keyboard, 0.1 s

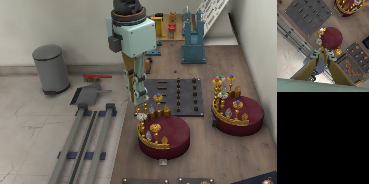R -48 546 768, 0 100 0, 56 0 -83, 11. Camera 730, -5 57 82, 100 8 0

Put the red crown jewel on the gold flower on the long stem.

> z15
